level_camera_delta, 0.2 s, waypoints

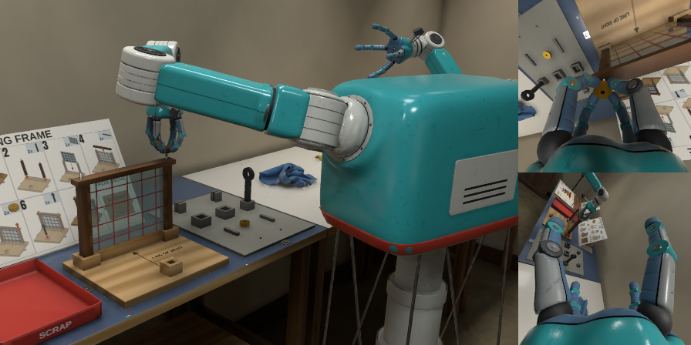R 336 148 1691, -89 7 -46, -46 -7 88, 126, tips 0 -73 123, 72 0 123, 0 72 123, -72 0 123. L -209 355 1322, 2 100 2, -33 2 -94, 20, tips 0 14 123, 18 0 122, 0 -20 124, -16 0 122. Base. Camera 599, 1 30 95, 100 -4 0

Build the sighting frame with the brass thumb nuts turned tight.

R500500500 L499505500500500501485t500485492i482500491m500524487r518500491
